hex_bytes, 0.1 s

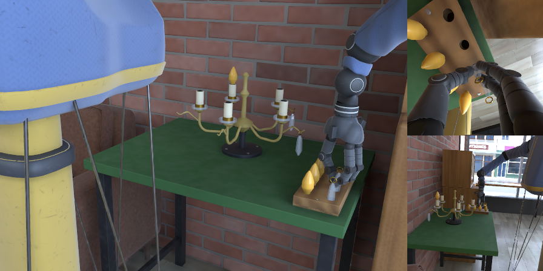R 376 453 1024, 0 100 0, 52 0 -85, 2, tips 0 -13 177, 15 11 178, -15 13 178. Base. Camera 520, 1 32 95, 100 -2 0

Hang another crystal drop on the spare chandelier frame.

8097FA797800800800FFF8008167FD800800800800800800800800800
